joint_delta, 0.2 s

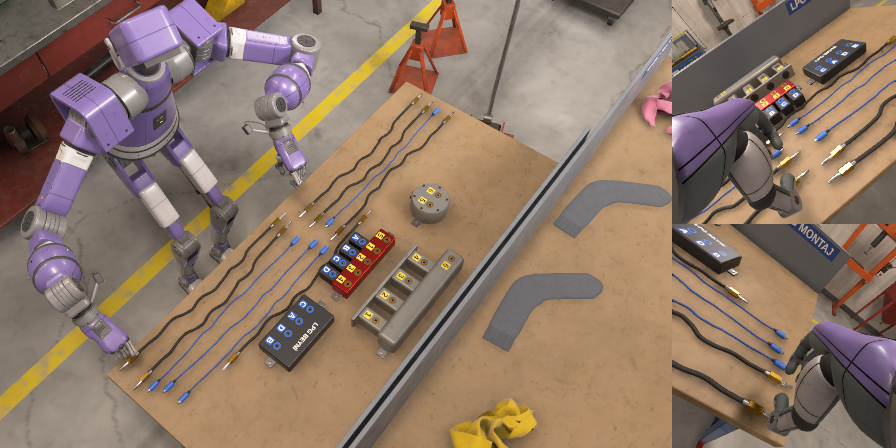R joints 34 59 16 83 63 -73 -15, 480 -544 93, 0 0 -100, 100 0 0, 16, tips 17 24 107, 17 67 108, 6 43 74, -10 40 66. L joints 91 47 -67 124 51 -79 63, 485 87 147, -3 -12 -99, -98 19 1, 21, tips 16 -20 107, 17 -69 108, 6 -43 74, -10 -41 66. Torso joints 445. Base. Camera 1335 -668 1639, -36 41 -84, 77 64 -3

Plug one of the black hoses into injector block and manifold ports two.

R506497493485499508489502t500498500i500499500m500500501r500500500 L475411449472387439579496t500497500i500501500m500500500r500500500 B500500500
